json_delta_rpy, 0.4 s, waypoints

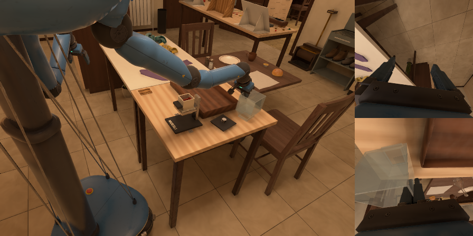R 694 -591 921, 47 -21 -86, 40 92 0, 7. L 451 382 980, 38 17 -91, -41 91 0, 94. Base. Camera -412 -634 1555, 72 29 -63, 42 -90 6

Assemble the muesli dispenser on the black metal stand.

{"right": {"position": {"x": -0.2, "y": 0.3, "z": 81.2}, "grip": 0.00}, "left": {"position": {"x": 0.0, "y": -0.4, "z": 80.9}}, "base": {"forward": 0.0, "left": -0.1, "turn_left": 0.0}}
